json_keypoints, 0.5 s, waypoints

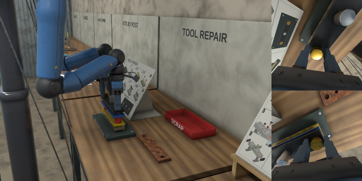R 311 -128 145, 0 0 -100, -26 -97 0, 40. L 313 62 146, 0 0 -100, -94 -35 0, 40. Base. Camera -29 -1218 569, 35 89 -29, 93 -37 0
{"right": {"points": [311.3, -127.7, 265.4, 318.8, -98.9, 145.3, 303.4, -157.3, 145.5]}, "left": {"points": [312.7, 61.6, 266.4, 284.7, 51.4, 146.3, 341.4, 72.5, 146.5]}, "base": [0.0, 0.0, 0.000]}

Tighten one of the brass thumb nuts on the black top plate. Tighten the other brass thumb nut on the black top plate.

{"right": {"points": [311.2, -127.8, 265.7, 313.7, -118.3, 145.7, 308.4, -138.0, 145.7]}, "left": {"points": [312.6, 61.6, 266.5, 302.0, 57.8, 146.5, 323.8, 65.9, 146.6]}}
